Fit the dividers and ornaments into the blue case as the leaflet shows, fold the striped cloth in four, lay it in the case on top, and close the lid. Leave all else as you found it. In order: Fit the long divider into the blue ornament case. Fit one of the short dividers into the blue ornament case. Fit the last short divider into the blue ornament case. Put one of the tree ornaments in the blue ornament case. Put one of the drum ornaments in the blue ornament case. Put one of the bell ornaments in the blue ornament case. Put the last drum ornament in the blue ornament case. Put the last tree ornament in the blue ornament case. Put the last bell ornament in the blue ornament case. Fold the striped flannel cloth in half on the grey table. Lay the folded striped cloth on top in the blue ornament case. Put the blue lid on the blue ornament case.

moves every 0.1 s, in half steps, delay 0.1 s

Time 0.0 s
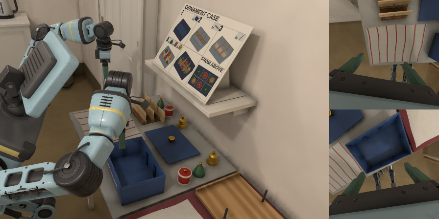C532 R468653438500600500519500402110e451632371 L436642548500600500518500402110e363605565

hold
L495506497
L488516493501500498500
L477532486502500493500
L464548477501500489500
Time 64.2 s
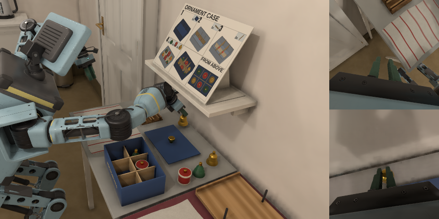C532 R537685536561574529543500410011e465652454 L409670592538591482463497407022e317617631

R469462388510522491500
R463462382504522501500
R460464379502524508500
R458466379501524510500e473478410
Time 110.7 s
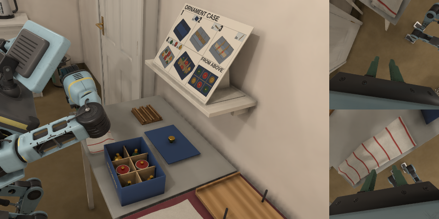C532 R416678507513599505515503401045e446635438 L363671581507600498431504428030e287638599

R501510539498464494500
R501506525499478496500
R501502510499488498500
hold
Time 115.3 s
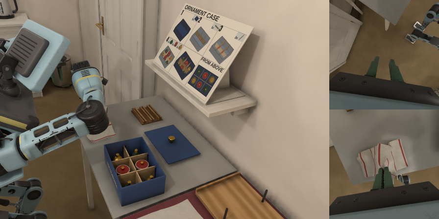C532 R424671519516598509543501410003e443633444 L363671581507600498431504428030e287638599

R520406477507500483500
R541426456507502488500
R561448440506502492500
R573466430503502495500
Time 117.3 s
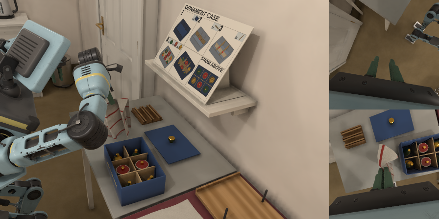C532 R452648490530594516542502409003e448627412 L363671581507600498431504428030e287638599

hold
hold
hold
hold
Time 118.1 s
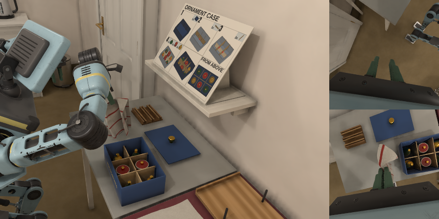C532 R452648490530594516542502409003e448627412 L363671581507600498431504428030e287638599

hold
hold
hold
hold
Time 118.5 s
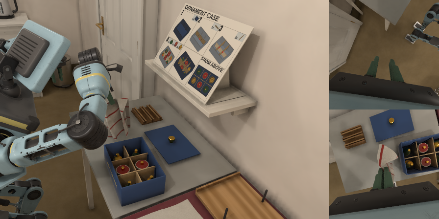C532 R452648490530594516542502409003e448627412 L363671581507600498431504428030e287638599

hold
hold
hold
hold
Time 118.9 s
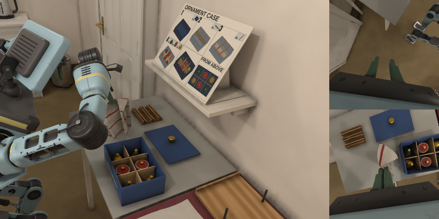C532 R452648490530594516542502409003e448627412 L363671581507600498431504428030e287638599

hold
hold
hold
hold
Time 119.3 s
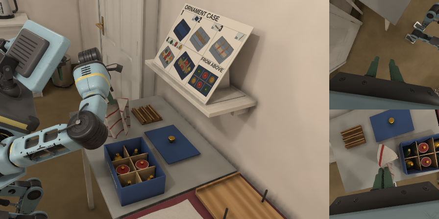C532 R452648490530594516542502409003e448627412 L363671581507600498431504428030e287638599

hold
hold
hold
hold
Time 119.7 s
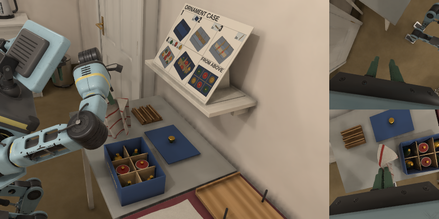C532 R452648490530594516542502409003e448627412 L363671581507600498431504428030e287638599

hold
hold
hold
hold
R506500486
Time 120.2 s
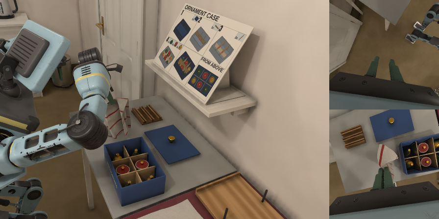C532 R452648490530594516542502409003e448627412 L363671581507600498431504428030e287638599

R515502466
R526504442502502499500
R536506425
R541506415e496520416
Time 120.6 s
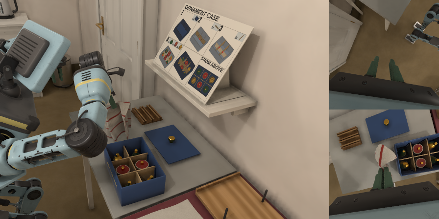C532 R458649479531594516541503409003e449630400 L363671581507600498431504428030e287638599

R543508412e492522417
R541512413498502501500e489526422
R539520415e486528425
R537530420497500503500
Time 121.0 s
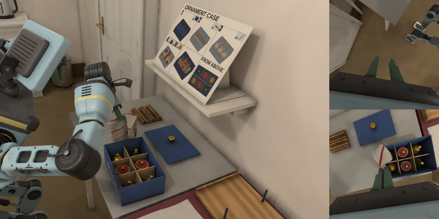C532 R466652460530594516541502409003e446636383 L363671581507600498431504428030e287638599

R535536427497500505500
R534548433495502506500
R532554438495502506500
R530556441496500507500
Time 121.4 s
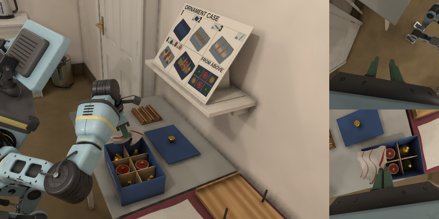C532 R474662445527595513540502408003e443644370 L363671581507600498431504428030e287638599

R530554441496500507500
R530552445496500507500
R527548450495500510500
R526544455493500512500
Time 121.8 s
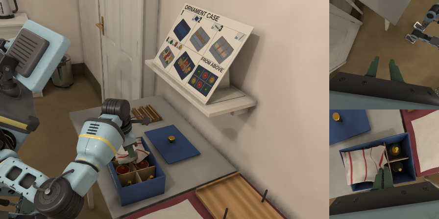C532 R479672434521597511540502409003e440649364 L363671581507600498431504428030e287638599

R525540459493500512500
R524540462493500512500
R522538462491502511500e499502496
R519532467493502511500
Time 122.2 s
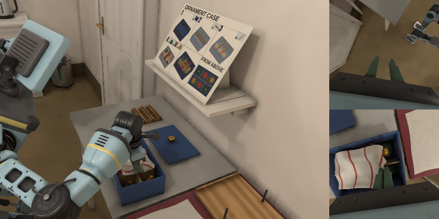C532 R485681425511599506540501408003e438652361 L363671581507600498431504428030e287638599

R516522476496500507516
R509512487
hold
R500498500500500500500
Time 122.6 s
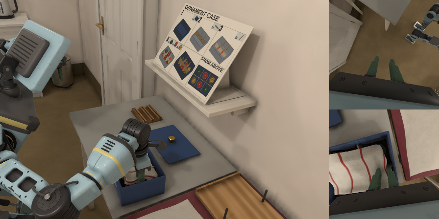C532 R487685421507600504540501408019e438653361 L363671581507600498431504428030e287638599

hold
hold
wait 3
R498484501501500498500
R496466499502500493540
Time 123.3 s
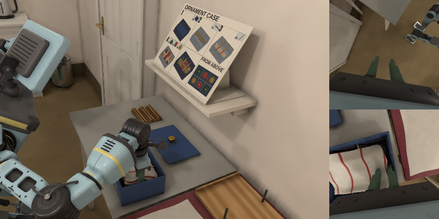C532 R487684421507600504540501408019e438652361 L364671581507600498431504428030e287638599

R494448500505500488500
R489436505508500485500
R476436526509500483500
R463446551509500481500
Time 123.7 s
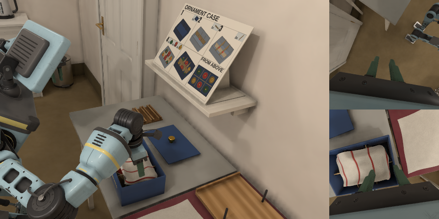C532 R484671423518598509540501408059e436650359 L363671581507600498431504428030e287638599

R454458570508500479500
R452470577508500479500e510480518
R464480561507500483500
R475488537503500491500
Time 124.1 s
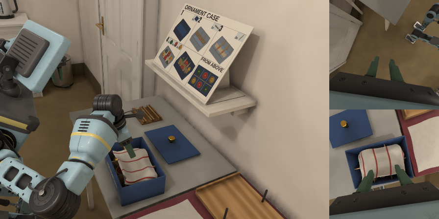C532 R475664438533593514540500408059e438646363 L363671581507600498431504428030e287638599

R489496518
R497500505502500499500
hold
hold
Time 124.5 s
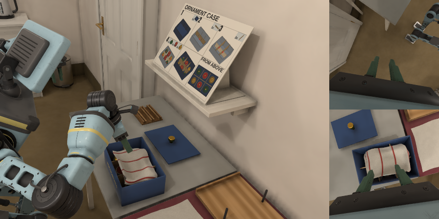C532 R473664440535593515540500408059e439646364 L363671581507600498431504428030e287638599

hold
hold
hold
R502500499
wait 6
R508504512
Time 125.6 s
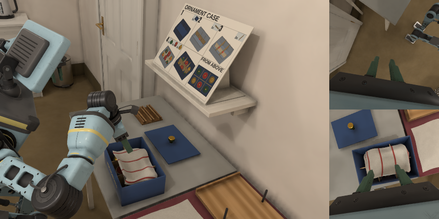C532 R474664440534593515540500408059e439646364 L363671581507600498431504428030e287638599

R521510527500498500500
R538520549
R552526570500498500500
R566530587500496500500
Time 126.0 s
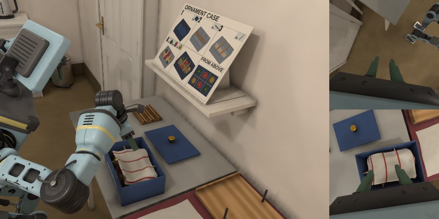C532 R481667450534593516541501409059e444646373 L363671581507600498431504428030e287638599

R570534594498496501500
R573534597499496498500e532496593
R573534599499496498500e525498597
R573532597499496498500
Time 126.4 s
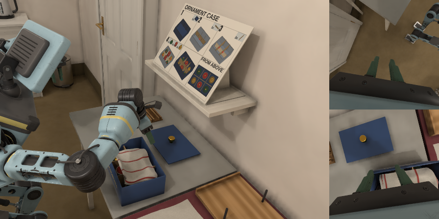C532 R497674471533593516544500410059e452646394 L363671581507600498431504428030e287638599

R572534595499496498500
R569532590501496498500
R559530580501496498500
R542520558
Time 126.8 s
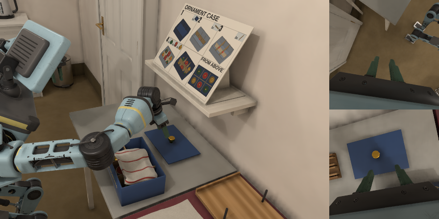C532 R512682490532593517547500412059e453648418 L363671581507600498431504428030e287638599

R527510534
R513504515
hold
R502500499500500500500
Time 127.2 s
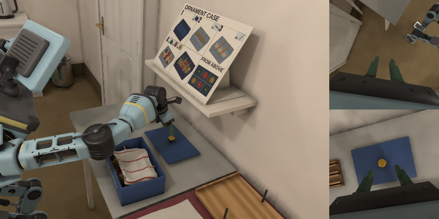C532 R515683495533593517547500412059e453648425 L363671581507600498431504428030e287638599

hold
hold
hold
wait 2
R502512506
